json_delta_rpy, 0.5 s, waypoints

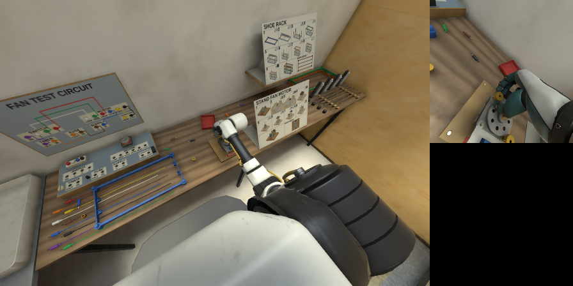R 488 -308 892, -1 0 -100, 99 11 -1, 24, tips 15 28 124, 24 67 125, 6 66 125, -10 41 64, -21 39 58. Base. Head -29 55. Camera 54 -37 1553, 50 -28 -82, -49 -87 0

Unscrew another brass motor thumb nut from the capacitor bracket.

{"arm": {"position": {"x": 0.0, "y": 0.6, "z": -0.8}, "rotation": {"roll": -0.1, "pitch": 0.1, "yaw": 2.1}, "grip": 0.16, "thumb": {"thumb_x": 0.0, "thumb_y": 4.3, "thumb_z": 0.2}, "index": {"index_x": 0.0, "index_y": -5.0, "index_z": 0.0}, "middle": {"middle_x": 0.0, "middle_y": -4.0, "middle_z": 1.0}, "ring": {"ring_x": -0.5, "ring_y": -1.1, "ring_z": 1.7}, "little": {"little_x": 0.2, "little_y": 0.0, "little_z": 0.2}}, "base": {"forward": -0.2, "left": 0.1, "turn_left": 0.0}}
